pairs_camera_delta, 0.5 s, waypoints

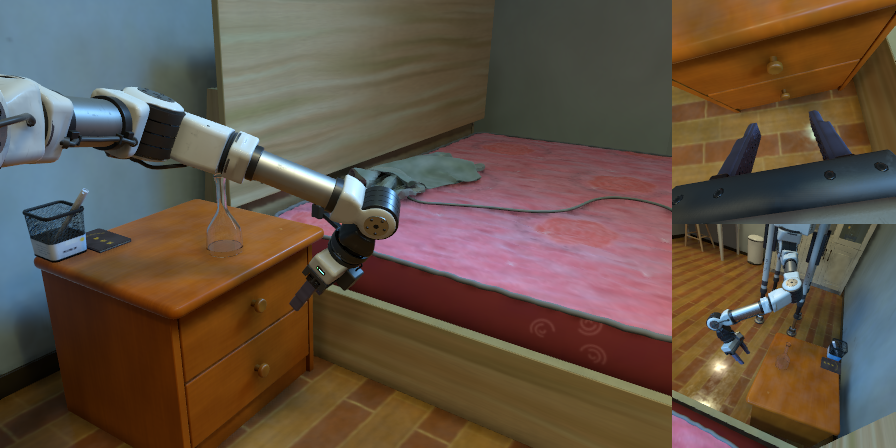R -48 125 1027, -50 64 59, 54 -30 79, 60. Camera 791, 0 -94 -35

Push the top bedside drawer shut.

done
